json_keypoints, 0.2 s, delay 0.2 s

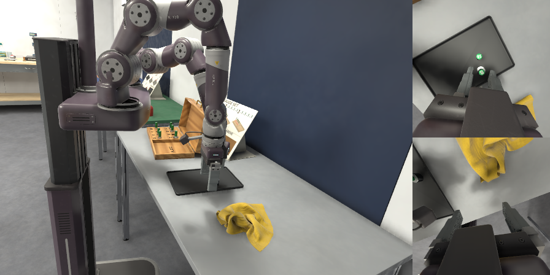R 337 -270 152, 0 1 -100, 1 -100 -1, 94. L 427 -64 100, 20 35 -91, 85 -52 -1, 36. Base. Camera 128 -992 562, 24 91 -34, 97 -22 9
{"right": {"points": [338.0, -270.5, 271.8, 337.0, -212.9, 152.1, 337.9, -326.8, 151.5]}, "left": {"points": [402.6, -106.0, 210.0, 451.1, -78.5, 100.1, 403.0, -49.0, 100.7]}, "base": [0.0, 0.0, 0.000]}

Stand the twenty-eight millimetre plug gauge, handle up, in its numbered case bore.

{"right": {"points": [338.6, -268.1, 272.0, 337.5, -210.7, 152.2, 338.4, -324.7, 151.8]}, "left": {"points": [402.5, -106.4, 207.3, 453.5, -77.7, 98.8, 405.4, -48.2, 98.7]}}
